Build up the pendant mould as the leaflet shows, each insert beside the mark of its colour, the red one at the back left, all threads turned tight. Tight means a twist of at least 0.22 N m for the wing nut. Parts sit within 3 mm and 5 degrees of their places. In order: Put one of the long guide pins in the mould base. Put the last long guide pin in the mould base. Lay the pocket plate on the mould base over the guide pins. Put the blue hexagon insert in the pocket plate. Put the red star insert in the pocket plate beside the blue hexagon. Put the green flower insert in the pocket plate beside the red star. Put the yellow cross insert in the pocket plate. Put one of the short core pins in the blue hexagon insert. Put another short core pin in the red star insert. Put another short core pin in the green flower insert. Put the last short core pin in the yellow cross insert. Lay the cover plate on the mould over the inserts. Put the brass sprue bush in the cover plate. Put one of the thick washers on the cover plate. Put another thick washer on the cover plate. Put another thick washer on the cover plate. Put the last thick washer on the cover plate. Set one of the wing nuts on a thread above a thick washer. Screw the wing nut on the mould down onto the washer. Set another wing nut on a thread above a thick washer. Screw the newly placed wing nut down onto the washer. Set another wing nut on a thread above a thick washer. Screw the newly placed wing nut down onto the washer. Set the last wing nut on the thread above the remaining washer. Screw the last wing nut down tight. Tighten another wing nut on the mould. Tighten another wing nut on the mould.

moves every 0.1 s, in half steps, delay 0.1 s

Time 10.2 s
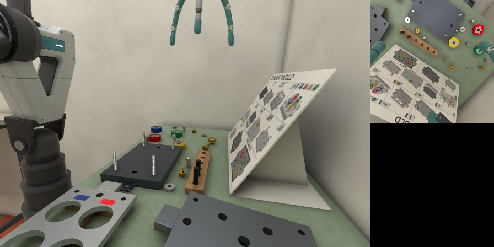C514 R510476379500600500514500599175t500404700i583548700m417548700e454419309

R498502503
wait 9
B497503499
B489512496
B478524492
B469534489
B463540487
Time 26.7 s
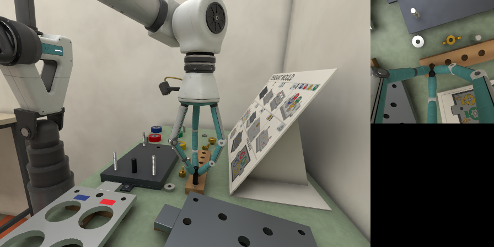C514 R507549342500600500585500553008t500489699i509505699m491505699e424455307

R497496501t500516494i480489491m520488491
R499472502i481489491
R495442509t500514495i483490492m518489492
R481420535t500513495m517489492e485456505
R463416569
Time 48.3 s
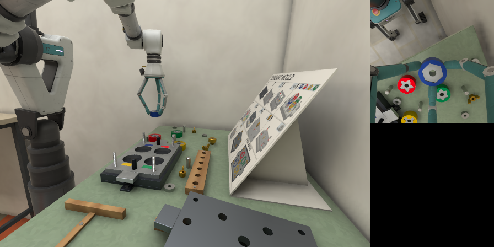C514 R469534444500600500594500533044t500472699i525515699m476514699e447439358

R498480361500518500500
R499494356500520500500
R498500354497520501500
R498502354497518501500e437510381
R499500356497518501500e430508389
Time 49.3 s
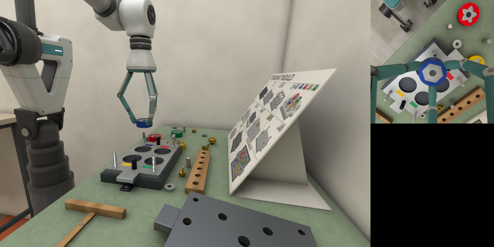C514 R470536384501600501600499507044t500472699i525515699m476514699e421443309

R498556476
hold
R499514502
hold
hold
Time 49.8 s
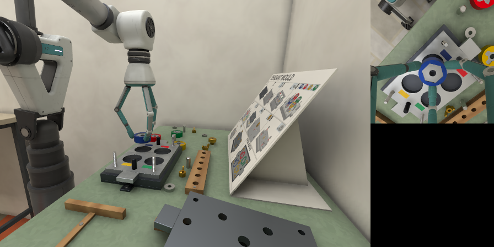C514 R470543381500600500600500506044t500472699i525515699m476514699e421447307

hold
R499514502500502500500e498502496
R499526502500504500500
R499536502
R498534503
R498530503i480487493
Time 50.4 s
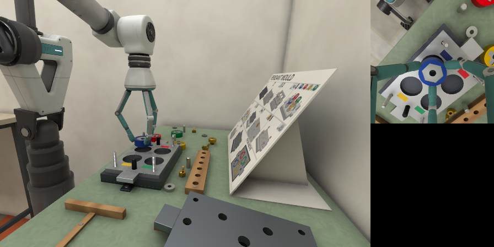C514 R470547380500600500600500504044t500472699i525515699m476514699e422449307

R498524503
R499516502
hold
hold
hold
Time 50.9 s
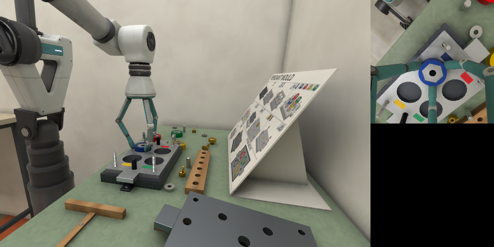C514 R470551380500600500600500504044t500472699i525515699m476514699e423451307

Rt500512497i485490495m515490496
Rt500504499i495497499m505497499
Rt500499500i501500500m499500500
Rt500499500i501501500m499500500
Rt500498500i501501500m499501500
Rt500498500i502501500m499501500
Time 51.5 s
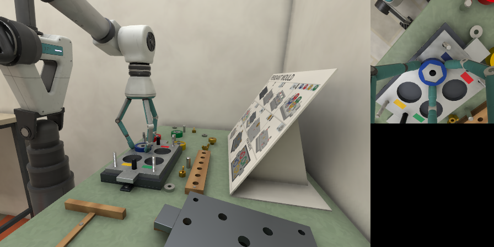C514 R470551380500600500600500504048t500470699i527517699m474515699e423451307

Rt500495500i504502500m495503500
Rt500492500i506503500m492504500
hold
Ri503501500
R498498503
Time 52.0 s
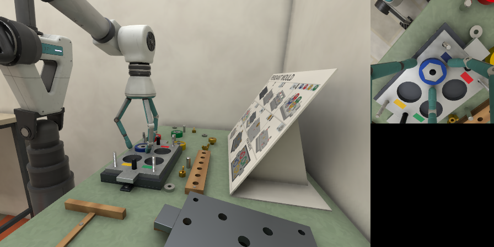C514 R470551380500600500600500504064t500462699i533520699m467519699e423451307

R498478503
R499456509
R500438535500492500500
R501436567500486500500e524462541
R505454604498476499500e552464569
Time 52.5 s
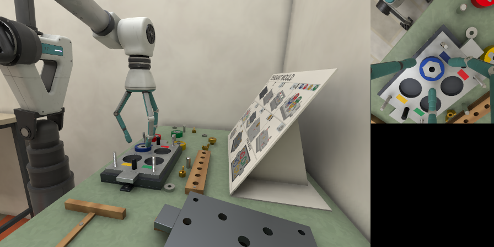C514 R470544383500600500600500506065t500461699i534520699m466520699e423446310

R506478628500472500500e567474586
R506494640500470500500e576488598
R507502642500470500500e574498601
R505516634500470500500e570508604
R504532620500472500500e562520594
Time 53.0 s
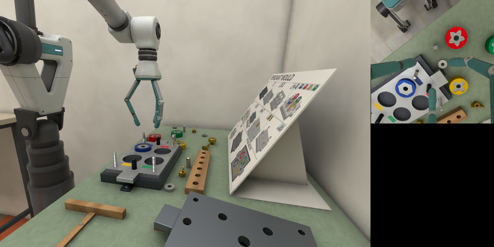C514 R471539410500600499596500526065t500461699i534520699m466520699e439443332

R503546584501480498500e544528562
R501552548e528532531
R500540519503496499500e514524511
R499522506
hold
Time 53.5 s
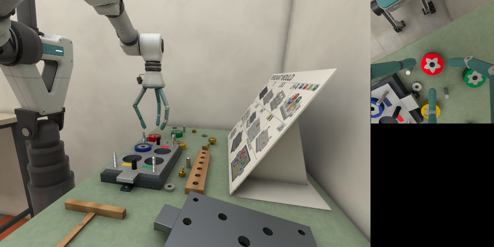C514 R472548424500600500593500537065t500461699i534520699m466520699e445447341

hold
hold
R497520501
R497538501
R497550501
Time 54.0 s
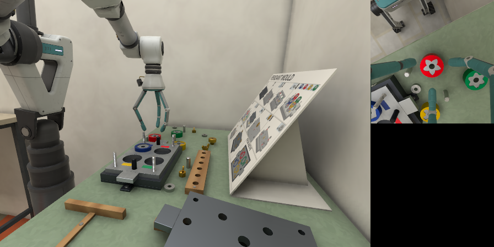C514 R472551424500600500593500537065t500461699i534520699m466520699e446449341

R499550502
R499536502
hold
hold
hold
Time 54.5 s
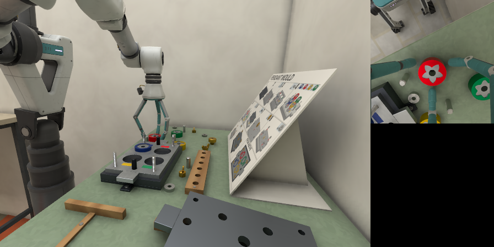C514 R472557424500600500593500537065t500461699i534520699m466520699e447453341

hold
Rt500504500i496498500m504498500
hold
Rt500504500i496497500m504497500
Rt500504500i496497500m504497500
Ri496497500m504498500
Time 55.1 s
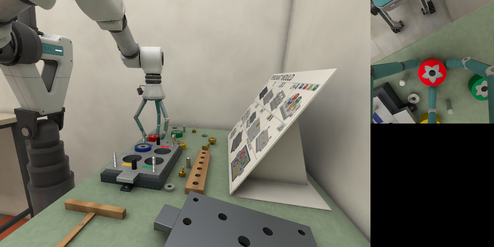C514 R472557424500600500593500537054t500467699i529516699m471516699e447453341

Rt500504500i496498500m504498500
Rt500504500i496498500m504498500
Ri499500500m504498500
Ri496498499m504498499
Rt500508498i487493497m512493497
Rt500515496i480488494m519488494
Rt500516496i479488493m521488493
R498486503
R499460502
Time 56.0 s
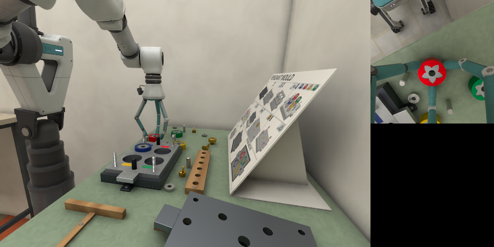C514 R472557424500600500593500537044t500471699i524514699m475514699e447453341

R502424489e477454484
R507394469500498500500
R516392435
R525418398500494500500
R534452368499494502500
